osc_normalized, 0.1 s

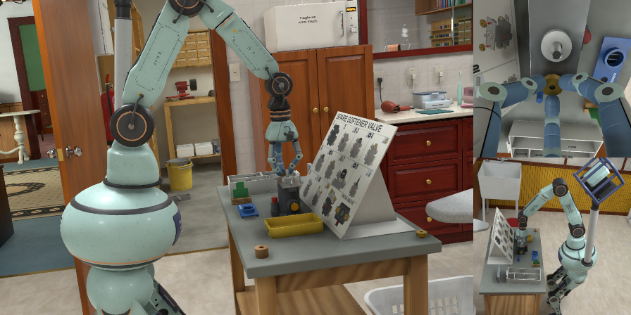R 393 -3 123, -1 1 -100, -90 44 1, 18, tips 0 -17 146, 15 8 147, -14 8 146. Base. Camera 99 -1384 449, 11 97 -19, 99 -13 -9

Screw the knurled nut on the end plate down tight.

[0.000, 0.000, 0.000, -0.005, 0.004, -0.310, 1.00, 0.000, 0.000, 0.000, 0.000, 0.000, 0.000, 0.000, 0.000, 0.000, 0.000, 0.000, 0.000]
